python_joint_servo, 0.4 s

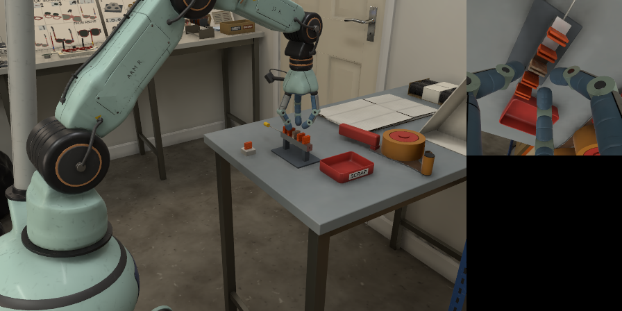R joints -7 29 75 -2 65 10, 559 71 99, 0 0 -100, 100 -4 0, 26, tips 0 -32 146, 14 8 146, -13 8 147. Torso joints 155. Camera -118 -754 522, 44 78 -44, 86 -51 -4
arm.servo_j([-0.127, 0.509, 1.301, -0.028, 1.135, 0.173])
arm.gripper.move(0.026)
arm.move_thumb(0.000, -0.032, 0.146)
arm.move_index(0.014, 0.008, 0.146)
arm.move_middle(-0.013, 0.008, 0.147)
torso.move(0.155)

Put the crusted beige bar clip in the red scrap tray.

arm.servo_j([-0.127, 0.509, 1.306, -0.028, 1.129, 0.177])
